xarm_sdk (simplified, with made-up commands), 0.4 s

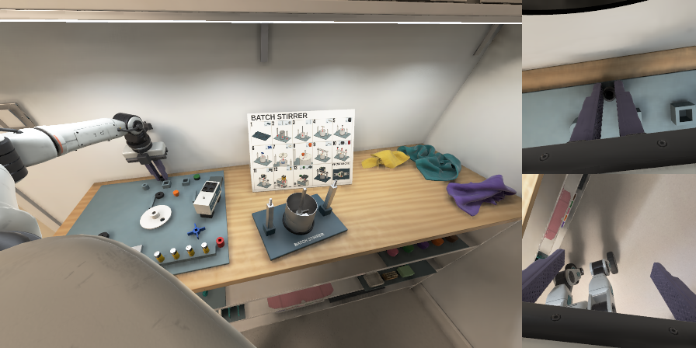R 360 -280 1129, 0 0 -100, -43 -90 0, 128. L 381 703 874, 12 12 -98, 70 -71 0, 18. Base. Head 33 40. Camera 141 46 1358, 64 42 -64, 54 -84 0
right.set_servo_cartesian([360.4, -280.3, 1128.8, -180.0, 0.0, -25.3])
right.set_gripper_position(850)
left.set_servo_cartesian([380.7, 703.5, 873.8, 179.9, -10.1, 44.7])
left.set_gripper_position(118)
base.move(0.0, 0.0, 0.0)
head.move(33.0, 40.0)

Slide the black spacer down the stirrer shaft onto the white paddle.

left.set_servo_cartesian([383.4, 694.0, 895.7, 180.0, -10.1, 44.7])
left.set_gripper_position(1)
